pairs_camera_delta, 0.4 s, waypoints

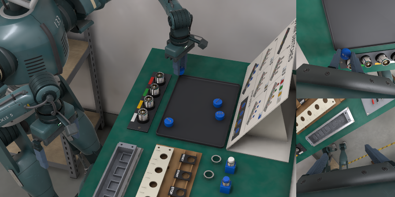R -227 128 1273, 4 73 68, -57 58 -58, 110. L 113 -105 1739, 5 73 68, -63 55 -55, 28. Base. Camera 1195, -4 -73 -68

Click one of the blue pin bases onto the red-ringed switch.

R: position x=+1 y=+0 z=+0 rotation rx=+0.0 ry=+0.0 rz=+0.0 | L: position x=-37 y=-3 z=+5 rotation rx=+1.1 ry=+12.3 rz=+11.7 grip=-11 | base forward=+0 left=+1 turn_left=+0.0
